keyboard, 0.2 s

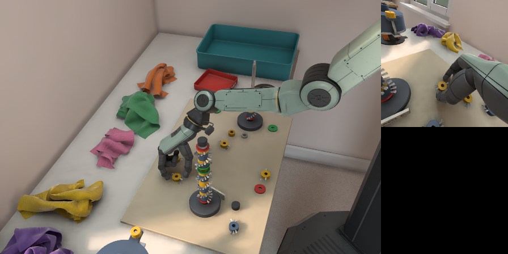R -94 927 777, 4 93 -36, -99 0 -11, 24, tips 20 26 149, 20 86 150, 8 53 89, -13 48 80. Camera 960, -3 68 73, 100 5 0

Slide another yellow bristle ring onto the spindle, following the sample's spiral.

> f3 x6 thumb 0 2 0 index 0 -2 0
